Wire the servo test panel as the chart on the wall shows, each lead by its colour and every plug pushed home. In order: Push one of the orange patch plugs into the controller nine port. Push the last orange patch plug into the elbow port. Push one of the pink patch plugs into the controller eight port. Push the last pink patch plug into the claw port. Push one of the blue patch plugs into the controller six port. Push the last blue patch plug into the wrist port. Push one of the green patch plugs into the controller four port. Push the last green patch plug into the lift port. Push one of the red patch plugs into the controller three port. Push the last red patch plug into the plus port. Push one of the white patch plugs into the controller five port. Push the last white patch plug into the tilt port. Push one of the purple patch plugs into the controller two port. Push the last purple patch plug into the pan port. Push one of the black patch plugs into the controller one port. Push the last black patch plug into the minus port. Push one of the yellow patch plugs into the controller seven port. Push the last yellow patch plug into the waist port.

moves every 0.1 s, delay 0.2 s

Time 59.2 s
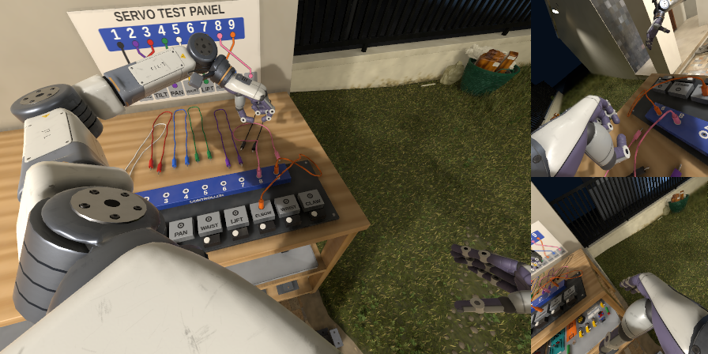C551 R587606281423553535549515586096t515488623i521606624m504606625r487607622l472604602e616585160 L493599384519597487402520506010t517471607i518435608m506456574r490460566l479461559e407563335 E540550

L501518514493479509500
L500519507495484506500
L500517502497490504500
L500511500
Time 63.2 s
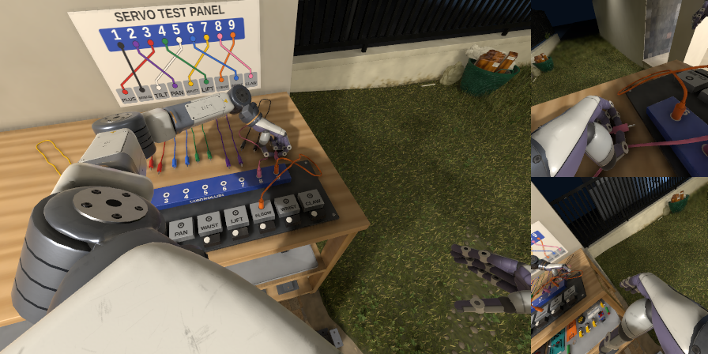C551 R587606281423553535549515586096t515488623i521606624m504606625r487607622l472604602e616585160 L507632381511588455403500477000t518465606i519444607m506456568r490460561l479460555e423579341 E540550

L501474497510508494500t501494498i501506498m500500497r500499497l500499498
L501475495515512492500m500500497l500499498
L503475493518514490500t501493497m500499498
L504475491520515489500m500499498r500499499l500499499
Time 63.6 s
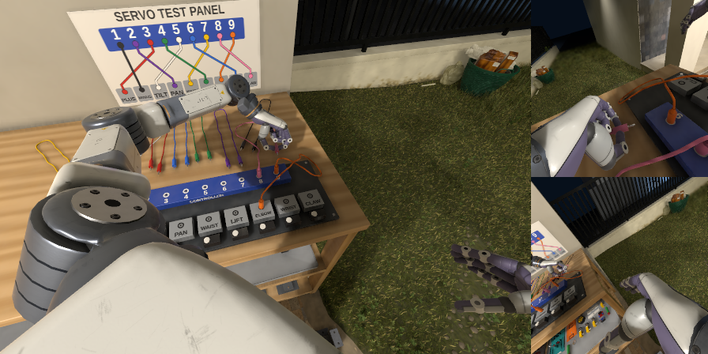C551 R587606281423553535549515586096t515488623i521606624m504606625r487607622l472604602e616585160 L507623381513593466401510488001t517466607i518443608m506456564r490459558l479460552e419576340 E540550

L505475488520516489500
L506476486520516489500i501507496r499499499l500499499
L506477485520516489500i501506497r499499499
L506478484520516489500i501507496
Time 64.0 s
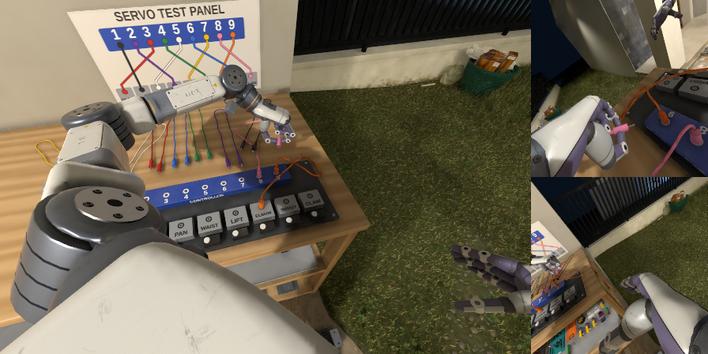C551 R587606281423553535549515586096t515488623i521606624m504606625r487607622l472604602e616585160 L510611376524597494405525519002t517466607i519443608m506455562r490458557l478458551e413572337 E540550

L506481486518514490500i501506497r500498499
L505485488514511491500
L503491493508506495500
hold
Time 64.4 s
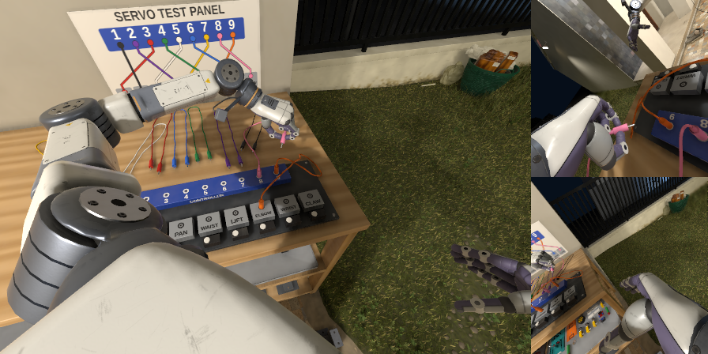C551 R587606281423553535549515586096t515488623i521606624m504606625r487607622l472604602e616585160 L513604372536593511414529542002t517466607i519443608m506455562r490457556l478458551e409569335 E540550

hold
hold
L505494490505505496500
L510488479511509493500
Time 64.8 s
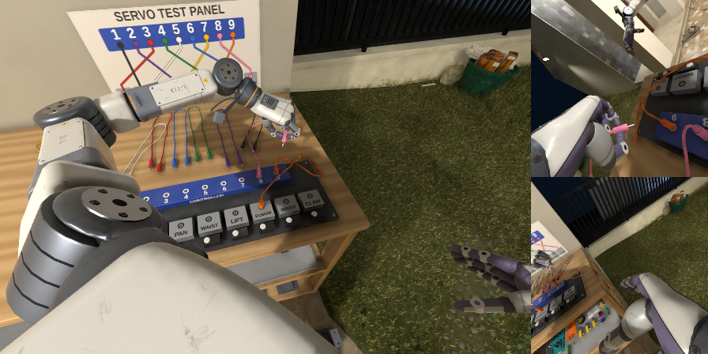C551 R587606281423553535549515586096t515488623i521606624m504606625r487607622l472604602e616585160 L513603371537592512415529544002t517466607i519443608m506455562r490457556l478458551e408568335 E540550

L513486469516512491500
L516489464519513489500
L518492462519514488500t501491496i501508496
L518496462519515488500t502490495i502509495
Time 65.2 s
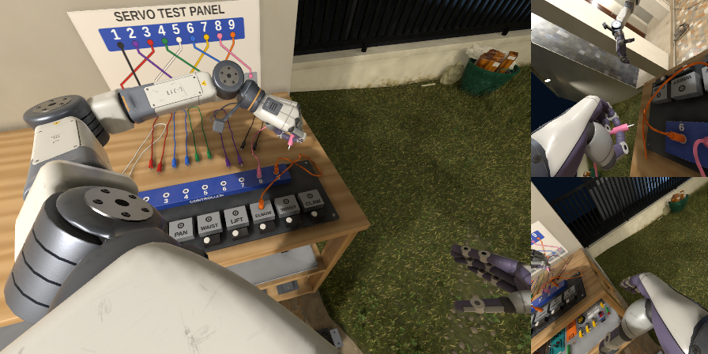C551 R587606281423553535549515586096t515488623i521606624m504606625r487607622l472604602e616585160 L519598360551583524427527562002t517466607i519443608m506455562r490457556l478458551e405566333 E540550

L517502462519515488500t501489494i502510494
L517508462519515488500t501487493i502511494
L515517468519514489500t502486492i503512493
L511525476517512490500i503513493
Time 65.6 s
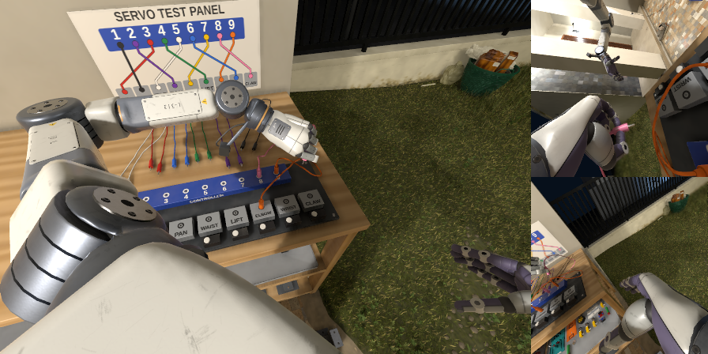C551 R587606281423553535549515586096t515488623i521606624m504606625r487607622l472604602e616585160 L528598345569564532446517583001t517465606i519444607m506455562r490457556l478458551e404568331 E540550

L507531486512509493500t502487494i502512494
L503532493507506496500t501491496i501508496
L501528497503503498500t501493497i500506497
L500522499
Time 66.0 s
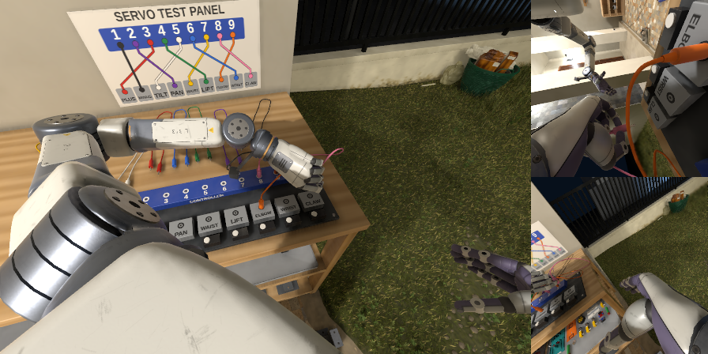C551 R587606281423553535549515586096t515488623i521606624m504606625r487607622l472604602e616585160 L532609338580550533459505591001t517466607i522444608m506455562r490457556l478458551e406576330 E540550

L500514500
L500507500
hold
L500501500
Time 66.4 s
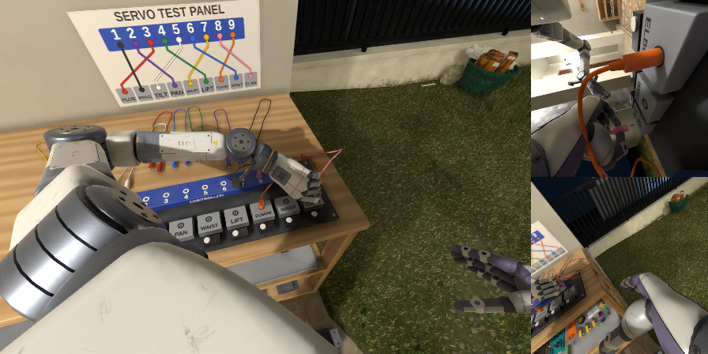C551 R587606281423553535549515586096t515488623i521606624m504606625r487607622l472604602e616585160 L532616337580550533460505591002t517466607i519444608m506455562r490457556l478458551e406579329 E540550

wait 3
L501501500
L501503500
L501505500
L500505500
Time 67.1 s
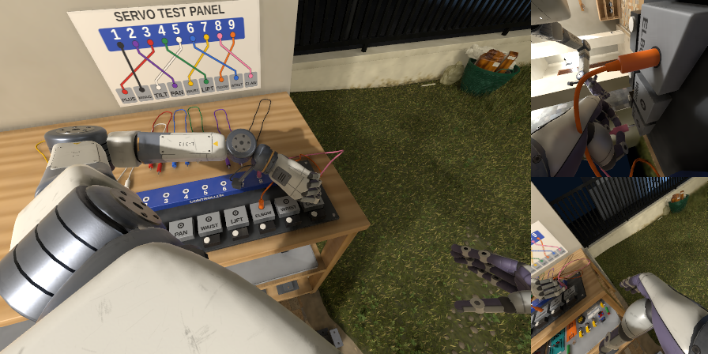C551 R587606281423553535549515586096t515488623i521606624m504606625r487607622l472604602e616585160 L532616337580550533460505591002t517466607i519444608m506455562r490457556l478458551e406580329 E540550

L499505500
L499505499
L498503499
hold
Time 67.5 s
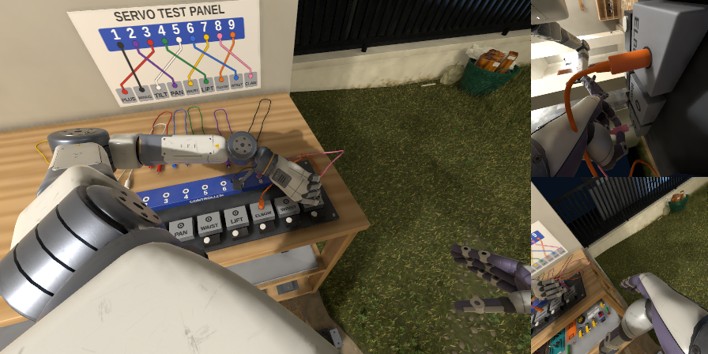C551 R587606281423553535549515586096t515488623i521606624m504606625r487607622l472604602e616585160 L532618337580550533460505591002t517466607i519444608m506455562r490457556l478458551e407581329 E540550

L498502500t502491495i502507496
L498502500499500500500t502490495i502509496
L498502500t502489494i502510495
Lt502487494i501511494
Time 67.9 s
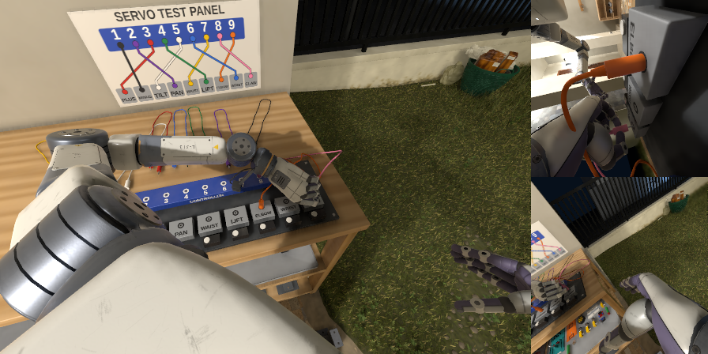C551 R587606281423553535549515586096t515488623i521606624m504606625r487607622l472604602e616585160 L531619337580550533460505591001t517466606i519444608m506455562r490457556l478458551e406580329 E540550

Lt503486492i502513492
hold
Lt503484491i503515491
L499502501t503482489i503516489
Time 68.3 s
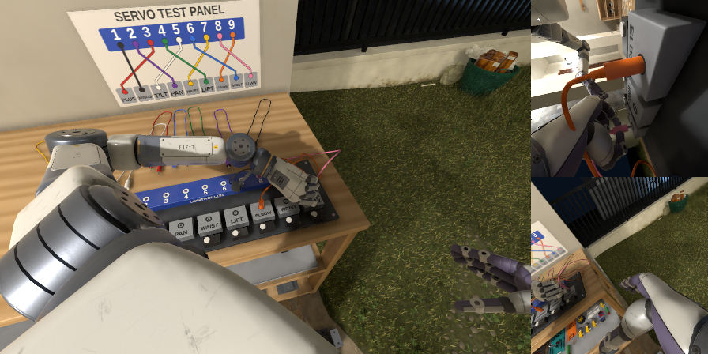C551 R587606281423553535549515586096t515488623i521606624m504606625r487607622l472604602e616585160 L531619337580550532460505591001t517465606i518444608m506455562r490457556l478458551e406580329 E540550

L499503502t504481489i504517489
L499504502t503481489
L498506502
L498507501
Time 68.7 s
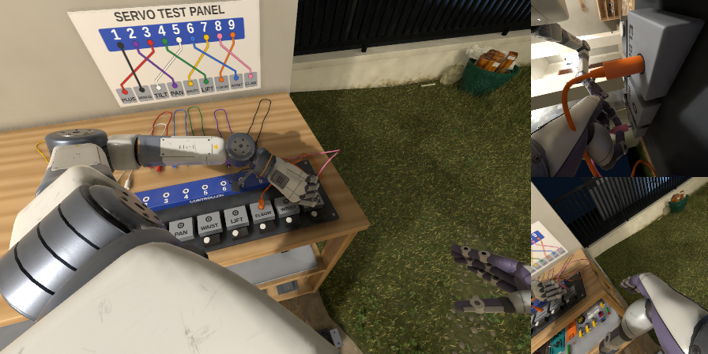C551 R587606281423553535549515586096t515488623i521606624m504606625r487607622l472604602e616585160 L531619338581550532460505591000t517465606i518443608m506455562r490457556l478458551e406581329 E540550

L499507501
L499508502
L499509502
L498510502
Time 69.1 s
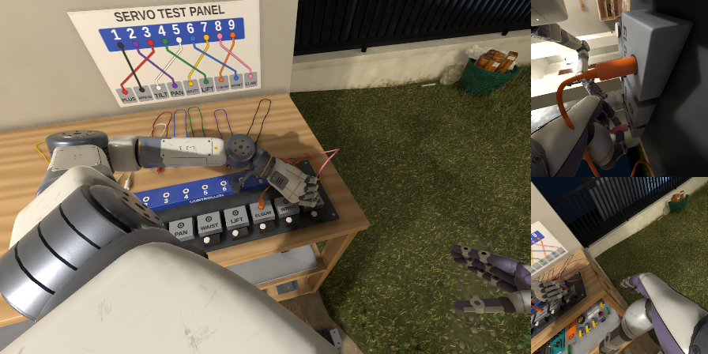C551 R587606281423553535549515586096t515488623i521606624m504606625r487607622l472604602e616585160 L531620338581549532460505591000t516464606i518443608m506455562r490457556l478458551e406581328 E540550

L498510502
L499508502
L499507502
hold
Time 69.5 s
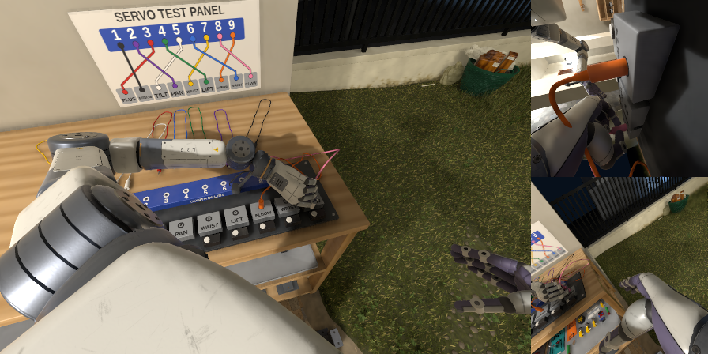C551 R587606281423553535549515586096t515488623i521606624m504606625r487607622l472604602e616585161 L531622338581549533460505591000t516464606i518443608m506455562r490457556l478458551e406582328 E540550

hold
L499504501
L499501501
L500500501
hold
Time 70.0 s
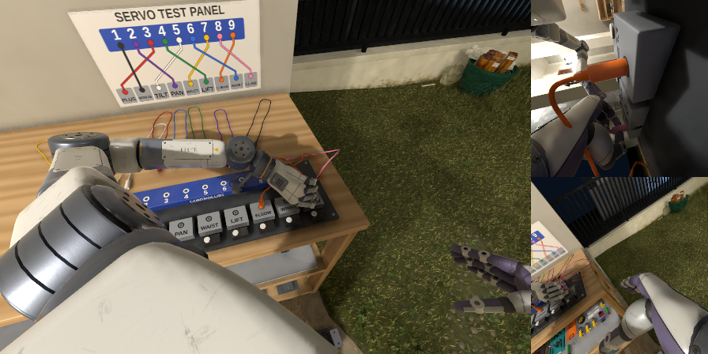C551 R587606281423553535549515586096t515488623i521606624m504606625r487607622l472604602e616585160 L531621337580550532460506591000t516464606i518443608m506455562r490457556l478458551e406582328 E540550

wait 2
Lt502491495i502510494
Lt499500500i500501500
Lt500502500i500498500
Lt500504500i500496500
L500501501t500506500i499493499m500501503r500501502l500501501
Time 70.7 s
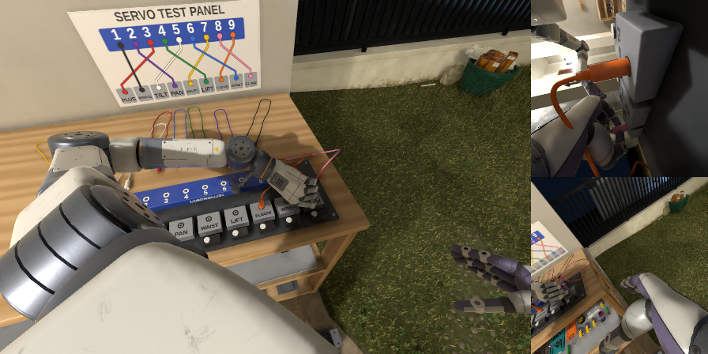C551 R587606281423553535549515586096t515488623i521606624m504606625r487607622l472604602e616585160 L531621338580550532460505591002t516466607i518441609m506455562r490457556l478458551e406582328 E540550

Lt501505500i499493499m500501507r500504504l501503503
Li499496499m500501509r500501505l500501504
Li500499500r500501503l500501503
L498499499i500501500m500500505r500499505l500499504
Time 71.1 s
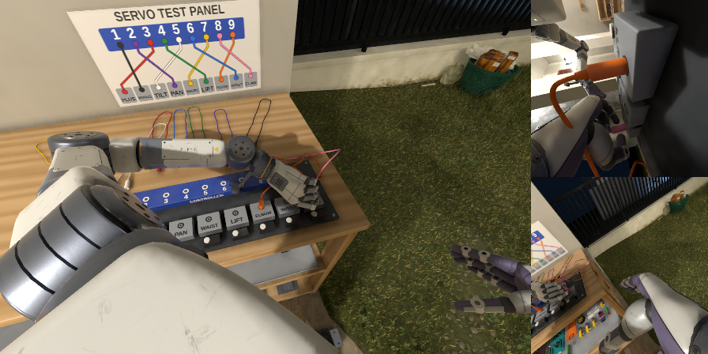C551 R587606281423553535549515586096t515488623i521606624m504606625r487607622l472604602e616585160 L531622338580550532460505591011t517471606i517434607m506457569r490459559l478460554e406582328 E540550

L493496497l501501504
L492489497l501501504
L495480498499499501500r500500502
L497467500496496502500
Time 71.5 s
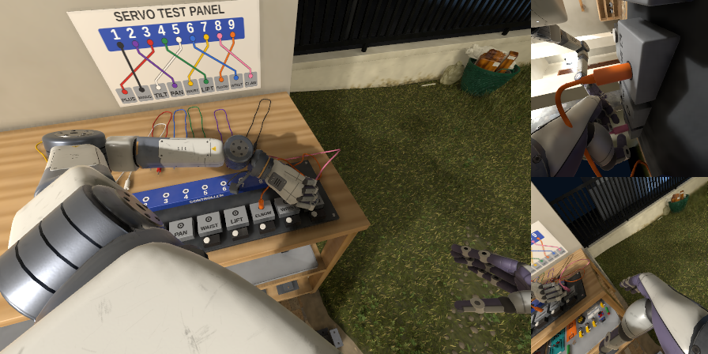C551 R587606281423553535549515586096t515488623i521606624m504606625r487607622l472604602e616585160 L529620337580550532460505591011t517471606i517435608m506457574r490459564l479461558e404579328 E540550

L495456503491490505500r500501501
L484453509486486507500r500501501
L468460515484484508500
L455473521483484508500
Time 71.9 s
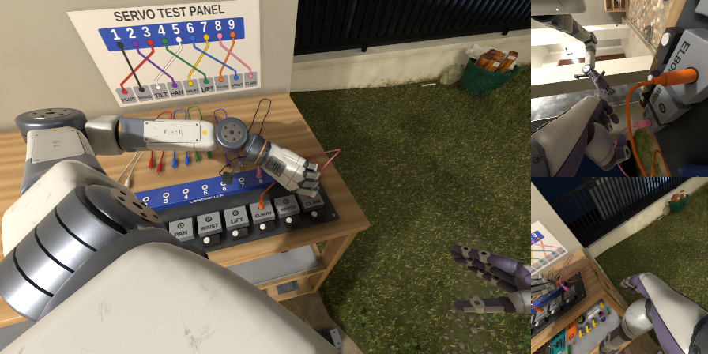C551 R587606281423553535549515586096t515488623i521606624m504606625r487607622l472604602e616585160 L525603338572559535448513584011t517471606i517435608m506457574r490459566l479461559e400564328 E540550

L447486526483483508500e482427471
L443496529482483508500e485445468
L443499529483483508500e488460469
L442501529483483509500
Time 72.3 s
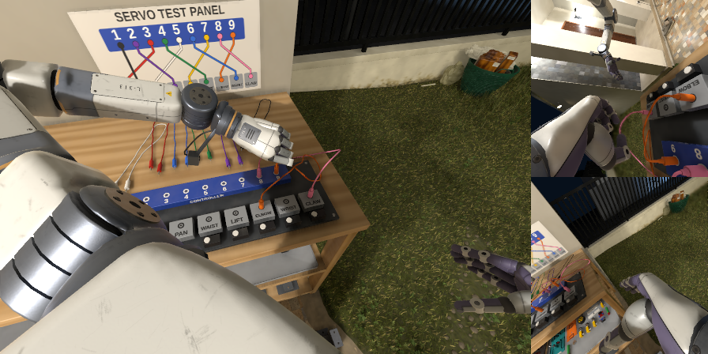C551 R587606281423553535549515586096t515488623i521606624m504606625r487607622l472604602e616585160 L503597348556576534428525564011t517471606i517435608m506457574r490460566l479461559e392535317 E540550

L442501529483483509500
L442501528482483509500e499478483
L443501528482483509500
L443501528483483509500
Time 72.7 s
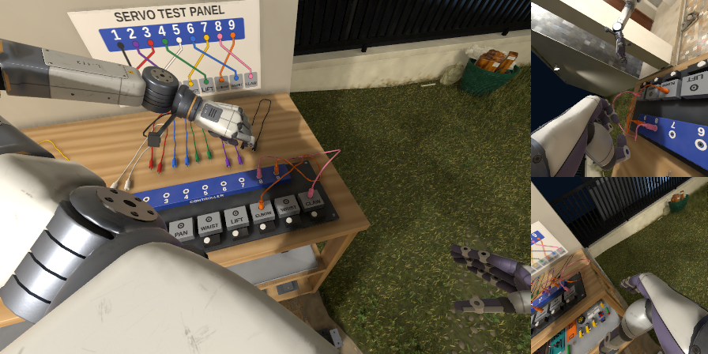C551 R587606281423553535549515586096t515488623i521606624m504606625r487607622l472604602e616585160 L478597359539589524412529537011t517471606i517435608m506457574r490460566l479461559e390523307 E540550

L442501528483483509500
L442501528483483509500
L442501529483483509500
L443502528483484510500
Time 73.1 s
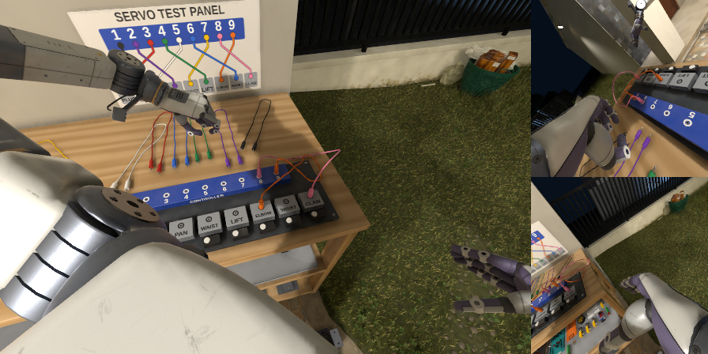C551 R587606281423553535549515586096t515488623i521606624m504606625r487607622l472604602e616585160 L453598370524597509403524507011t517471606i517435608m506457574r490460566l479461559e392516306 E540550

L443503528482484510500
L447509526483484509500
L454519522485485508500
L469526515488489506500
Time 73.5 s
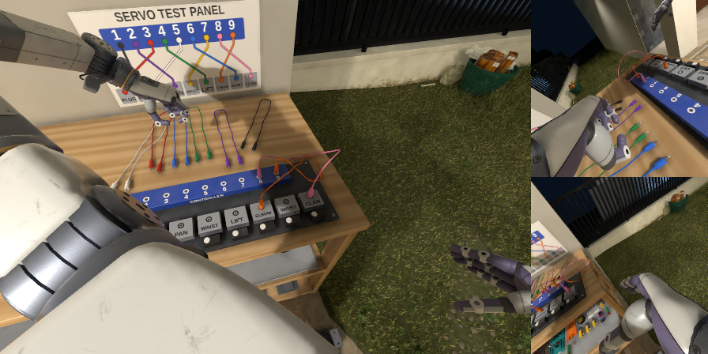C551 R587606281423553535549515586096t515488623i521606624m504606625r487607622l472604602e616585160 L426600381512598485403508476011t517471606i517435608m506457574r490460566l479461559e397517313 E540550

L485527507493493504500
L496521502497496503500
L500510500
L501502500500500501500
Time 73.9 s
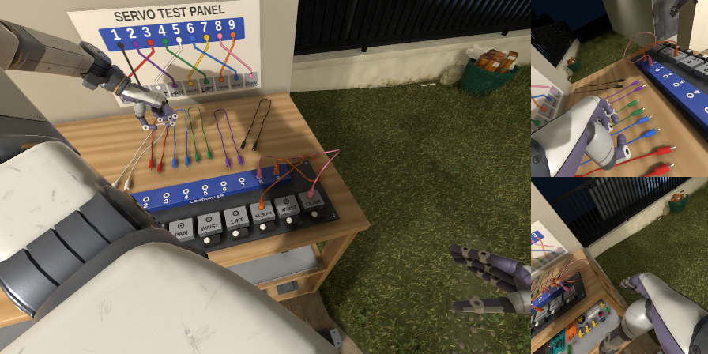C551 R587606281423553535549515586096t515488623i521606624m504606625r487607622l472604602e616585160 L420609383509597477406501467011t517471606i517435608m506457574r490460566l479461559e398524319 E540550

hold
hold
L506510496496502499500
L513520493492504498500
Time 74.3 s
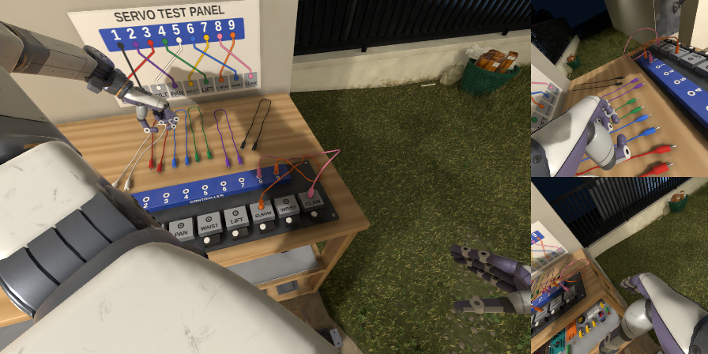C551 R587606281423553535549515586096t515488623i521606624m504606625r487607622l472604602e616585160 L420610383508597477406500467011t517471606i517435608m506457574r490460566l479461559e398524320 E540550

L519533495488506497500
L520539500486507496500e495569513
L517540502488506497500
L514534503492503498500
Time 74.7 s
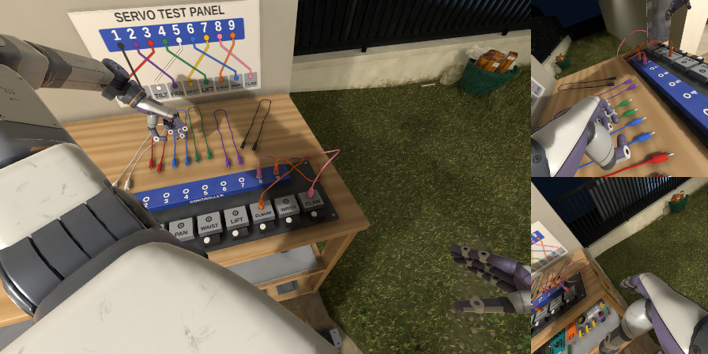C551 R587606281423553535549515586096t515488623i521606624m504606625r487607622l472604602e616585160 L426621381510592461403500475011t517471606i517435608m506457574r490460566l479461559e397542325 E540550

L512525502
L512518499
L508509493
L505504487
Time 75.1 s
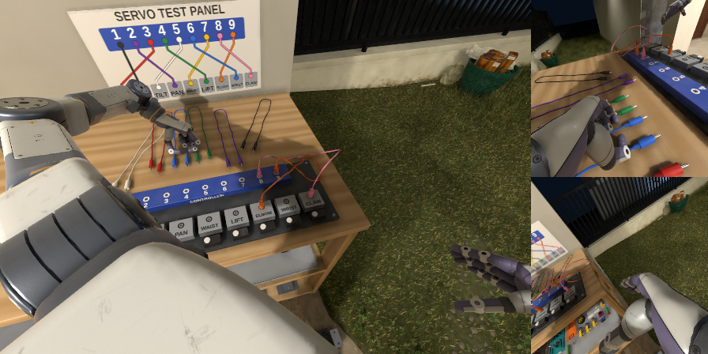C551 R587606281423553535549515586096t515488623i521606624m504606625r487607622l472604602e616585160 L433633381511588454403500477011t517471606i517435607m506457574r490460566l479461559e397564326 E540550

L504503483500501500500i500501500
L504503483t500499500
L503504488
L502504493
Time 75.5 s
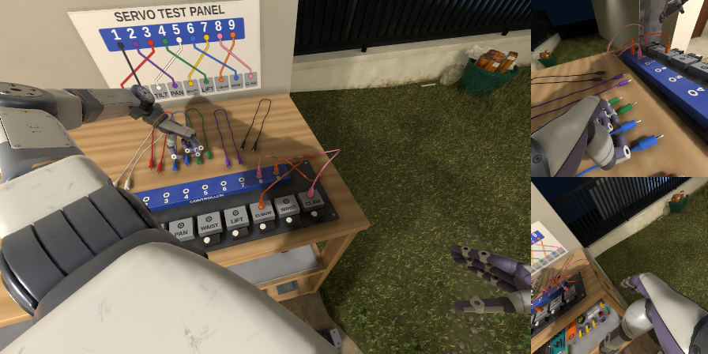C551 R587606281423553535549515586096t515488623i521606624m504606625r487607622l472604602e616585160 L434633376510589455402500478010t517471606i518435607m506457574r490460566l479461559e396553326 E540550

L500505496t500500501i500500501
hold
hold
hold
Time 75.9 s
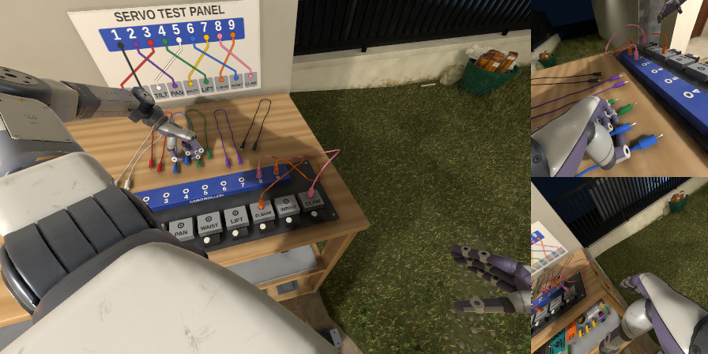C551 R587606281423553535549515586096t515488623i521606624m504606625r487607622l472604602e616585160 L435633375511589455402500478009t517470606i518436607m506457574r490460566l479461559e397550326 E540550

hold
hold
Lt500496501i500505501
hold
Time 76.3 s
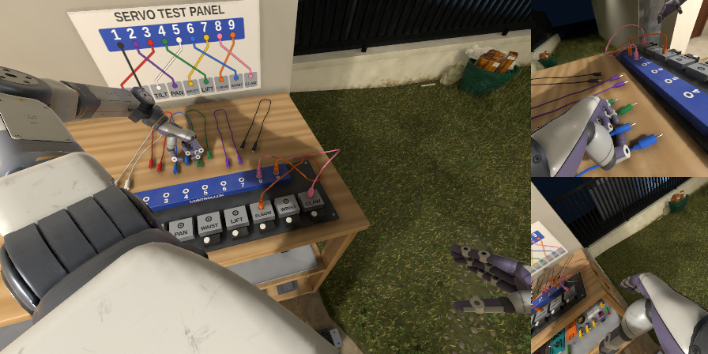C551 R587606281423553535549515586096t515488623i521606624m504606625r487607622l472604602e616585160 L435633375511589455402500478009t517470606i518436608m506457574r490460566l479461559e397550326 E540550

Lt500496500i501505500
L499505498t500497500i501505500
Li501505500
Lt499498500i500505500
